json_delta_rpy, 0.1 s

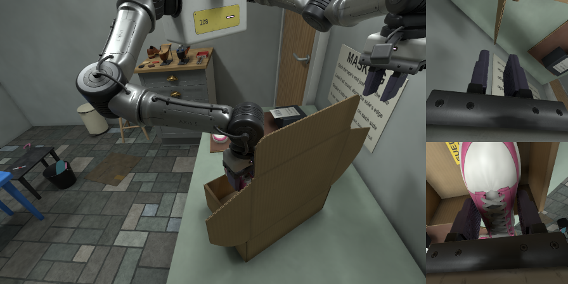R 520 -270 161, -7 2 -100, -12 -99 -1, 53. L 665 -23 365, 0 0 -100, -99 10 0, 24. Base. Camera 796 -522 564, -68 42 -60, 58 81 -9

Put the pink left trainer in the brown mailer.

{"right": {"position": {"x": 1.2, "y": -1.0, "z": 0.1}, "grip": 0.46}}
